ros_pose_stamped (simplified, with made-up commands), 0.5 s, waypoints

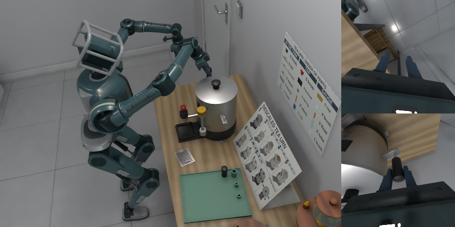R 593 30 289, 41 -5 -91, 17 98 3, 30. L 489 417 132, 1 0 -100, 65 76 1, 44. Base. Camera 287 -1345 1432, 3 70 -71, 98 -16 -11
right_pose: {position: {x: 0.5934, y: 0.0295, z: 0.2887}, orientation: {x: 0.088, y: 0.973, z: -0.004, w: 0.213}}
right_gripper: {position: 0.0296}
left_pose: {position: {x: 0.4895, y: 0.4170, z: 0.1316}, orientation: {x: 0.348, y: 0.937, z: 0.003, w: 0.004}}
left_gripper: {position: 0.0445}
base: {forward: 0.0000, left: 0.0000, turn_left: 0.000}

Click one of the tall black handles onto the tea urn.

right_pose: {position: {x: 0.5934, y: 0.0299, z: 0.2753}, orientation: {x: 0.087, y: 0.973, z: -0.004, w: 0.213}}
right_gripper: {position: 0.0173}
left_pose: {position: {x: 0.4897, y: 0.4170, z: 0.1317}, orientation: {x: 0.350, y: 0.937, z: 0.003, w: 0.002}}
base: {forward: 0.0000, left: -0.0002, turn_left: 0.000}
